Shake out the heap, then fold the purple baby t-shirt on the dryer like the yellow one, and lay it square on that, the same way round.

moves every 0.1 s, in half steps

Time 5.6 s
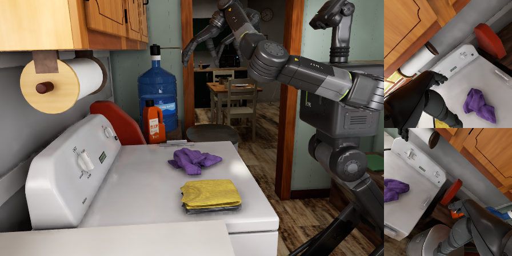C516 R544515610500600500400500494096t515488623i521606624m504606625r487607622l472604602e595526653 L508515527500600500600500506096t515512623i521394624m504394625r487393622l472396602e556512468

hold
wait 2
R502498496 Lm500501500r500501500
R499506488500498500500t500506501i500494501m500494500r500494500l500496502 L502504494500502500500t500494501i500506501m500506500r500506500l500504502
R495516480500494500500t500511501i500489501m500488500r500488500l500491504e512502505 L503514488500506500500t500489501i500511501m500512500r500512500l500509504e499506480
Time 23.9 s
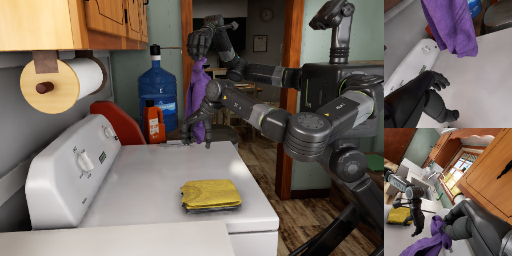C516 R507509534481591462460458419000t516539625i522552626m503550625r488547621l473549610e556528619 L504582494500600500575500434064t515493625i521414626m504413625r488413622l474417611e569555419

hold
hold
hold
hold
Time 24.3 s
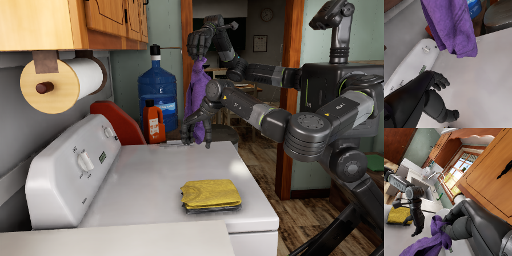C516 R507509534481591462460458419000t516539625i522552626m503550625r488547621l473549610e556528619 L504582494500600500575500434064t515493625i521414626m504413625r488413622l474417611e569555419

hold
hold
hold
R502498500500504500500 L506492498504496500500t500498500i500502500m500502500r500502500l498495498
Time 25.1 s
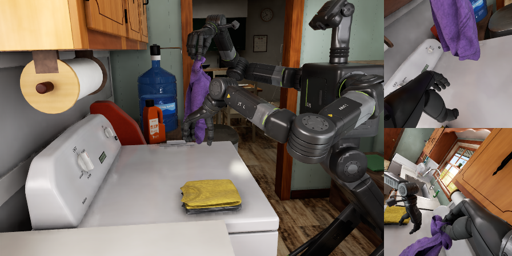C516 R506509534479591465450459424000t516539625i522552626m503550625r488547621l473549610e557526620 L506578494500600507579504439059t515489625i521415626m504416625r488415622l473416611e571555417

R496498504500526496500 L518472497516482499500l499497499
R496498504500526496500 L520472497518482499500
R496498504502528496500 L518472495518482499500
R496498504502528496500 L518472495518482499500
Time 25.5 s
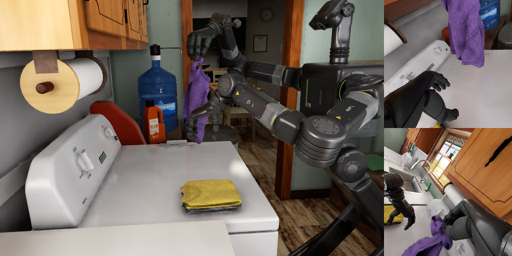C516 R504509535475592470435461435000t516539625i522552626m503550625r488547621l473549610e558524621 L510573494499598520587511452059t515490625i521416626m504416625r488415622l473417611e575556413

R496496502500526498500 L516472497518482499500
R496498502500528496500 L516472497518482499500
R496498504502528496500 L514472497518482499500
R498496504502528496500 L514472497518482497500
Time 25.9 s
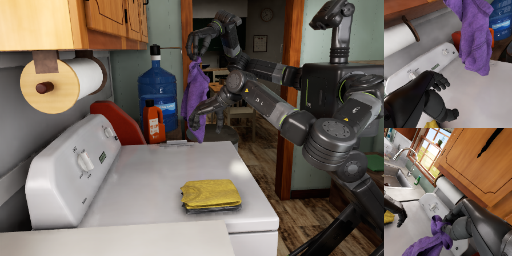C516 R503509536472593476422463449000t516539624i522552626m503550625r488547621l473549610e558520619 L512567494496594533592516465059t515490625i521416626m504416625r488415622l473417611e579556409

R498496502500528496500 L514472497516482497500
R496496500500526498500 L514474499516484499500
R496498502502526498500 L512474499518484499500
R498498502502528496500 L510474497518482499500
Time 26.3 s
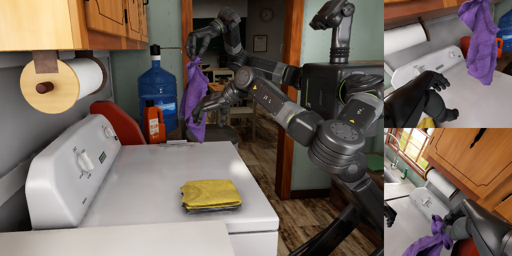C516 R502509536470594481414465463000t516539624i522552626m503550625r488547621l473549610e557516616 L514562493493590542596518478059t515490625i521416626m504416625r488415622l473417611e581557407

R498498500502528496500 L508472498518482499500
R496496500500528496500e497474478 L508472498518482499500
R496498500500526496500 L506474500518482499500
R498498500502528496500 L506474500518482499500
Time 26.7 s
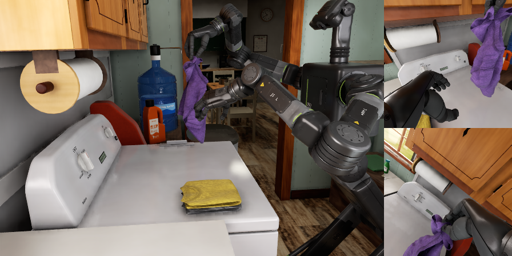C516 R500509537470595489406468484000t516539624i522552626m503550625r488547621l473549610e557511612 L516556493486583554598519496059t515490625i521416626m504416625r488415622l473417611e583557406

R498498500502528496500 L506474502518482499500
R498496500500528496500 L506474504516482499500
R498498500500526496500 L506474508516482499500
R498498500502526496500 L507474512518482499500
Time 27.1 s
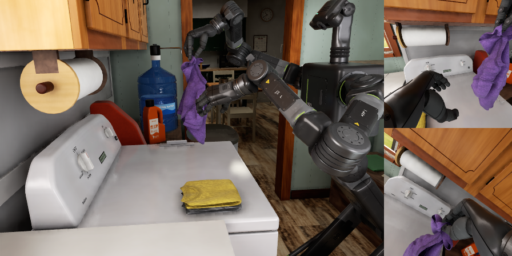C516 R499509536472596495404472503000t516539624i522552626m503550625r488547621l473549610e555507605 L516550494479575562598518512059t515490625i521416626m504416625r488415622l473417611e583558406

R498498502502528496500 L507474512518482499500
R498496500500528498500 L507474514518484499500e489498509
R498498500500528496500e504472470 L505474514518482499500
R498498500502526496500e512462473 L505474514518482499500
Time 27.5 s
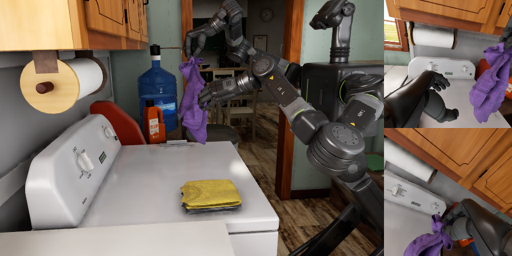C516 R498509536474597502406474523000t515539624i522552626m503550625r488547621l473549610e555503599 L517545497471567569595514527059t515490625i521416626m504416625r488415622l473417611e581558408

R498498500502526496500e514460471 L507474516518482499500
R498496500500528496500e512464467 L507474518516482499500
R498496500500528496500e512466465 L507474520516482499500
R498498500500526496500e512470465 L505476520518482499500
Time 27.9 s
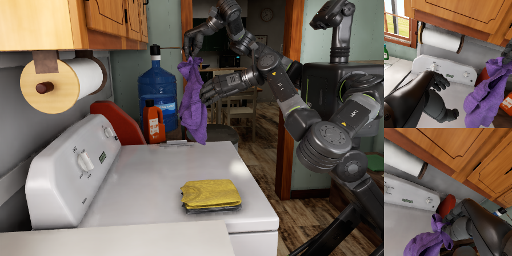C516 R497509536478597508412477541000t515539624i522552626m503550625r488547621l473549610e558495592 L517539500462558572591509541059t515490625i521416626m504416625r488415622l473417611e576559413

R500498500500526496500e512472463 L505476520518482499500
R500498500502526498500e514474463 L505478520516484499500
R500498500502522498500e514476465 L507480518514486499500
R500496502500518498500 L505484516510490499500
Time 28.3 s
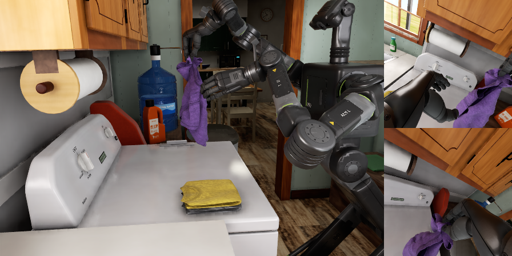C516 R497509536482598512419478555000t515539624i522552626m503550625r488547621l473549610e561489584 L517535504454550574586503551059t515490625i521416626m504416625r488415622l473417611e570559420

R500496502500512498500e507488480 L503486512508492498500
hold
R502498502500502500500
R504498502
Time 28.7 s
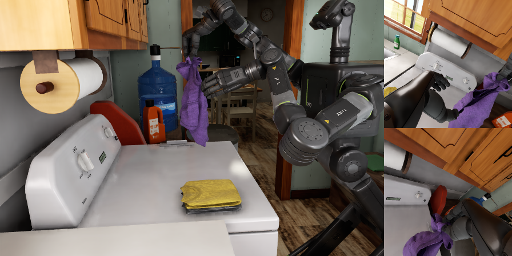C516 R497509536484598513423479561000t515539624i522552626m503550625r488547621l473549610e562488581 L518533506451547574583500555059t515490625i521416626m504416625r488415622l473417611e568559422

hold
hold
hold
hold
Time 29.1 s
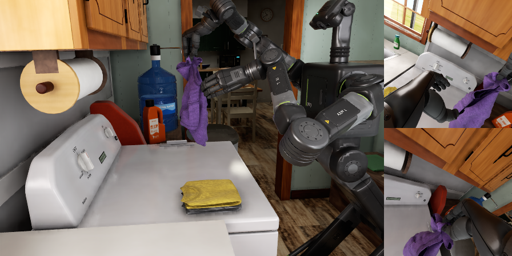C516 R497509536484598513423479561000t515539624i522552626m503550625r488547621l473549610e562488581 L518533506451547574583500555059t515490625i521416626m504416625r488415622l473417611e568559422

R504498504 L504498504
hold
hold
hold
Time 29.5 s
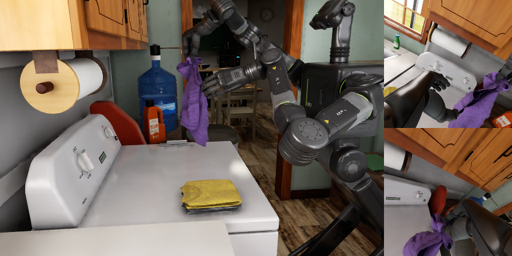C516 R497509536484598513423479561000t515539624i522552626m503550625r488547621l473549610e562488582 L518533506451547574583500555059t515490625i521416626m504416625r488415622l473417611e568559422

hold
hold
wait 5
L502498506500496500500t500498500i500502500m500503500r500503500
L503498512500490502500t500492500i500508500m500509500r500509500l499501498
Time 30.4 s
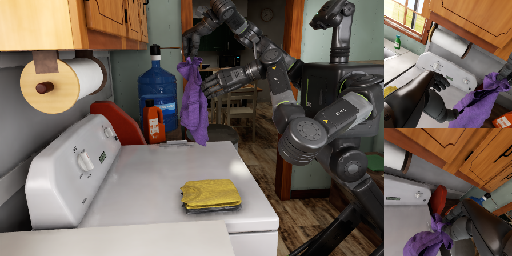C516 R497509536484598513423479561000t515539624i522552626m503550625r488547621l473549610e562488582 L518533506450547573582500557057t515489625i521418626m504418625r488417622l473416611e568559423

L505496520500484502500t500498500i500501500m500501500r500506500l499503498
L504496526500480502500t501485498i500507499m500504499r500506500l499506498
L502496530502476500500t500497500i500505500m500505500l500497500
L502498534502474500500t500496500i500505500m500505500r500504500l500501500
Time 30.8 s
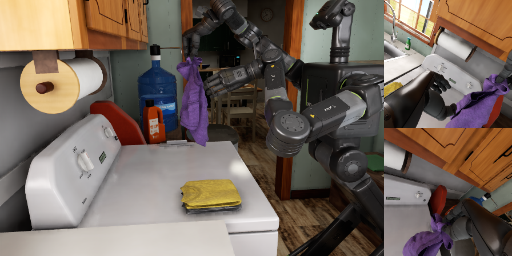C516 R497509536484598513423479561000t515539624i522552626m503550625r488547621l473549610e562488582 L517533511439546564572500569040t516480624i521425625m504425625r488424622l472418609e562557433

L504498536500474502500t500497500i500502500m500501500l500504500
L504498538500474502500t501483496i500509498m500503499e470464562
L500498540502476502500t500497500i500503500m500502500l500502500e474414532
L494500538502478502500t499506501i500498501l500501500e483374519
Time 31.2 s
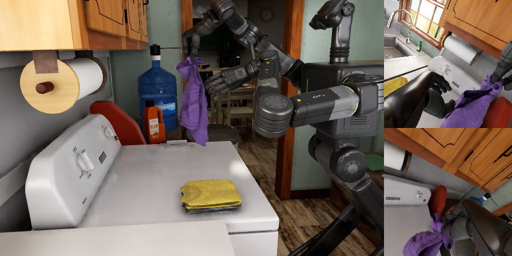C516 R497509537484598513423479561000t515539624i522552626m503550625r488547621l473549610e562488582 L516533519427544552558500581028t516472623i521430625m504427625r488426622l472424609e555547445

L490504531500480500500m500499501e491386523
R502496500 L488506527500484500500i500498500e496420532
L489506523500488500500e496454528
L491504517502492500500e498470526
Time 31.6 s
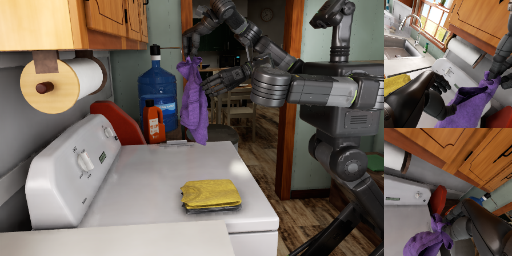C516 R497509537484598513423479561000t515539624i522552626m503550625r488547621l473549610e562487582 L513535524421543544549500587038t515480624i521427625m504426626r488426622l472424609e554528450

L495504510
L500496502500498500500
hold
hold
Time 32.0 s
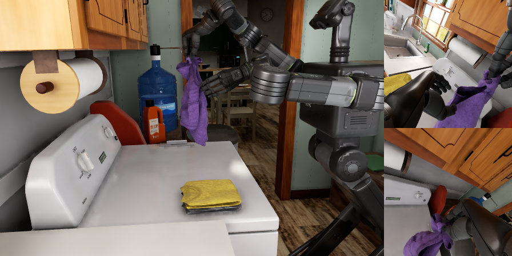C516 R497509536484598513423479561000t515539624i522552626m503550625r488547621l473549610e562487582 L513535525421544542547500588038t515480624i521427625m504426626r488426622l472424609e554527452

hold
hold
hold
hold
hold
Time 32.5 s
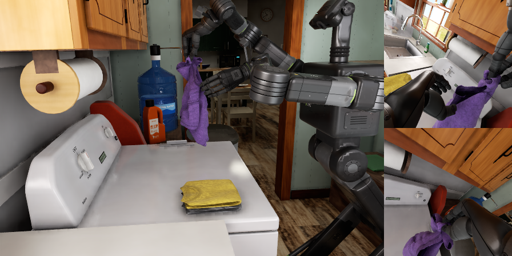C516 R497509537484598513423479561000t515539624i522552626m503550625r488547621l473549610e562487582 L513535525421544543547500588038t515480624i521427625m504426626r488426622l472424609e554527452

hold
L500500498
L496502498
L490504497
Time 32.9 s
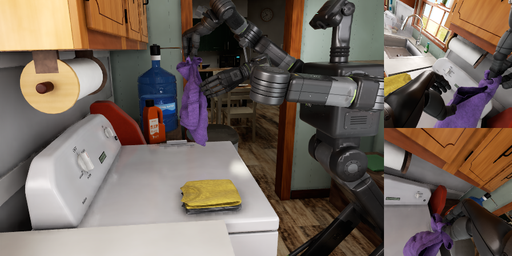C516 R497509537484598513423479561000t515539624i522552626m503550625r488547621l473549610e562487582 L512536525421544543547500588038t515480624i521427625m504426626r488426622l472424609e554527452

L488506497
L486508497
L484510497
L482510497
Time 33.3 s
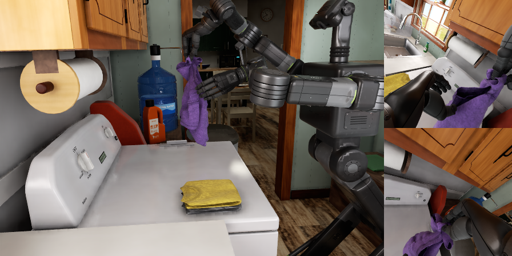C516 R497509537484598513423479561000t515539624i522552626m503550625r488547621l473549610e562487582 L508538524421544543547500588038t515480624i521427625m504426626r488426622l472424609e554529451

L482510497
L482510499
L482510499
L484508499e500502494
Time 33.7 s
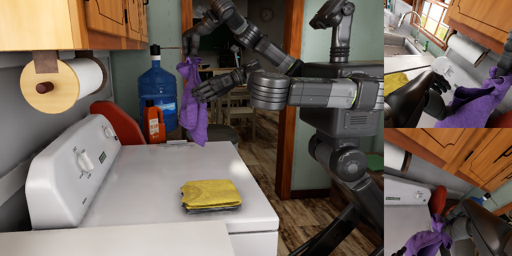C516 R497509537484598513423479561000t515539624i522552626m503550625r488547621l473549610e562487582 L504541524421544543547500588038t515480624i521427625m504426626r488426622l472424609e554531450

L486506497e500500494
L490504499e500502498
L494502500e500504498
Le500502500
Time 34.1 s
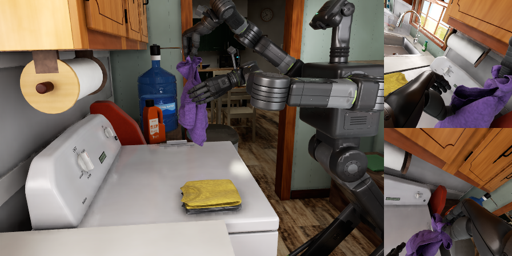C516 R497509536484598513423479561000t515539624i522552626m503550625r488547621l473549610e562487581 L501542524421544543547500588038t515480624i521427625m504426626r488426622l472424609e554531450

hold
hold
hold
hold
hold
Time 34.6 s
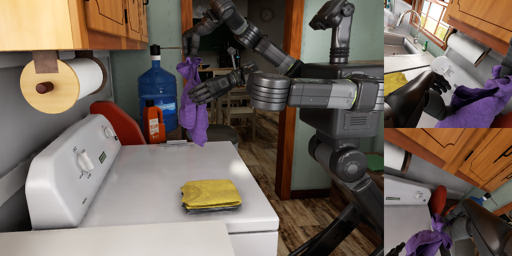C516 R497509537484598513423479561000t515539624i522552626m503550625r488547621l473549610e562488581 L501542524421544543547500588038t515480624i521427625m504426626r488426622l472424609e554531450

hold
hold
hold
L502498502t500497500i500503500m500504500r500503500l500503500
Lt500494500i500505500m500506500r500505500l500505500
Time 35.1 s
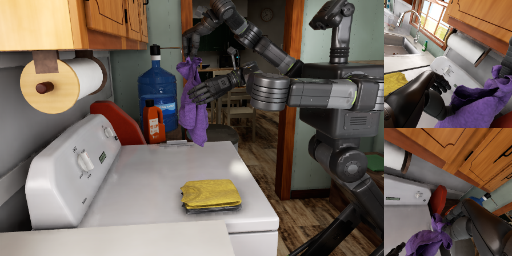C516 R497509536484598513423479561000t515539624i522552626m503550625r488547621l473549610e562488581 L501542524421544543547500588037t515479624i521428625m504427626r488427622l472425609e554531450

L502498502i500505500m500506500r500505500l500505500
L502498502t500495500i500505500m500506500r500505500l500505500
L502498504t500496500i500505500m500506500r500505500l500505500
Lt500496500i500505500m500506500r500505500l500505500
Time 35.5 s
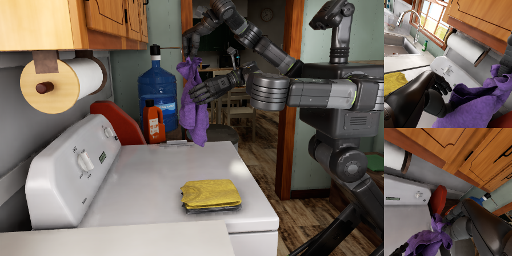C516 R497509536484598513423479561000t515539624i522552626m503550625r488547621l473549610e562488581 L501542524421544543547500588022t515472624i521435626m504436626r488434622l472432609e554531450

L500498502t500495500i500505500m500506500r500505500l500505500
L500498502t500496500i500505500m500506500r500505500l500505500
L502500504t500495500i500506500m500506500r500505500l501505500
Lt500495500i500506500m500506499r500505500l501506500
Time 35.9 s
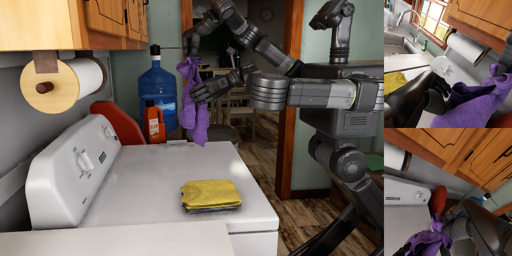C516 R497509536484598513423479561000t515539624i522552626m503550625r488547621l473549610e562488581 L501542525421544543547500588010t515467625i521441626m504443626r488440622l472438609e553531451

L502498502t500495500i500506500m500506499r500505500l500505500
L502496502t500495500i500506500m500506500r500505500l500505500
L502498504t500495500i500506499m500505500r500506500l500505500
L502498504t500495500i500507498m500505500r500506500l500505500
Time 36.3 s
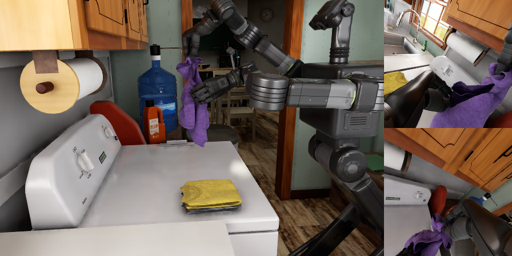C516 R497509537484598513423479561000t515539624i522552626m503550625r488547621l473549610e562488581 L501542526421544543547500588000t515462625i521448626m504450626r488447622l472445609e553531452

Lt500493499r500506500l500506500
L502498502t501490497m500503498
Lt502476491i498512496m501507496
Lt504464482i498519491m501511493
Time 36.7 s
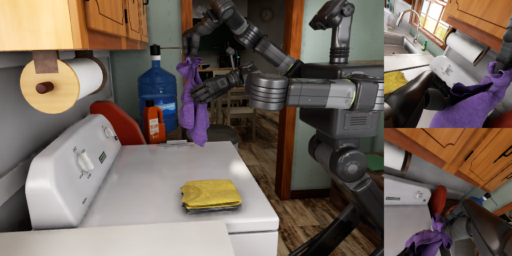C516 R497509537484598513423479561000t515539624i522552626m503550625r488547621l473549610e562488581 L500542526421544543547500588000t515462625i521449626m504451626r488453622l472451609e553531452

Lt505460479i498521490m501512493
hold
hold
Li498522489
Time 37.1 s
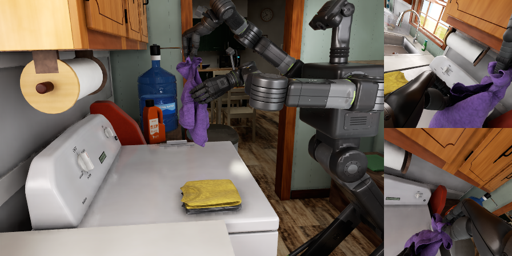C516 R497509537484598513423479561000t515539624i522552626m503550625r488547621l473549610e562488581 L500542526421544543547500588000t515460625i521449626m503451626r488453622l472451609e553531452

hold
hold
Lm502512493
hold
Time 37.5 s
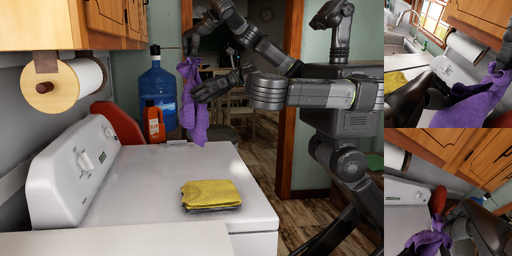C516 R497509537484598513423479561000t515539624i522552626m503550625r488547621l473549610e562488581 L500542526421544543547500588000t515460625i521449626m503451626r488453622l472451609e553531452

hold
hold
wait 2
R504498500500496500500 L502496498498504500500
R506498502500492500500e507490512 L504494496494508500500
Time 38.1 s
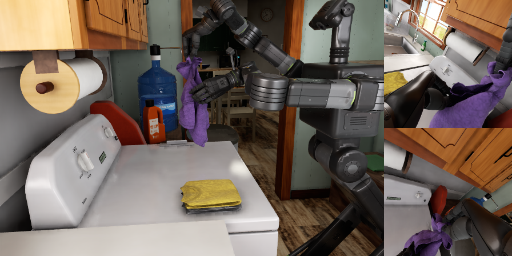C516 R497509537484598513422479559000t515539624i522552626m503550625r488547621l473549610e562488582 L500542526422544544549501587000t514460625i521449626m502451626r488453622l472451609e553531452

R506498504500488500500e513486521 L504490492490512499500
R508496504500486502500 L507490490486514499500
R508498506500482500500 L507490488482518499500
R508496506500480500500 L507488488480520499500e510476465
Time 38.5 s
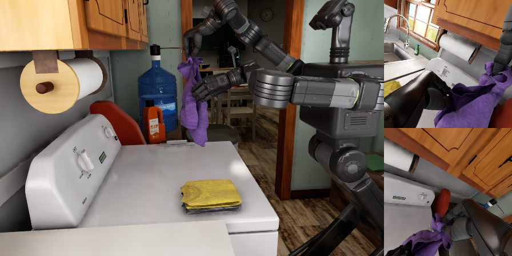C516 R498509538482598511416479550000t515539624i522552626m503550625r488547621l473549610e564486587 L502540524427550547559510580000t514460625i521449626m502451626r488453622l472451609e555529446

R507498508498480500500 L507486488482520497500
R510498507498480500500 L507484488482520497500
R510498507500480500500e508502533 L507484488482520499500
R508498506500478500500e508502533 L507484488480520499500
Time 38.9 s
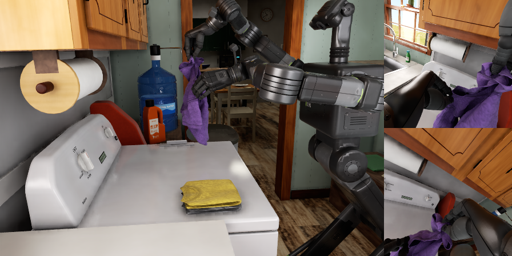C516 R499509539481598508409479537000t515539624i522552626m503550625r488547621l473549610e565487595 L503538522435558550570519569000t514459625i521449626m502451626r488453622l472451609e558524439

R507498508500478500500 L507486488480520499500
R509500509500480500500 L505484488482520499500
R509502509500480500500 L505484488482522499500
R508502506500480500500 L507482488482522499500
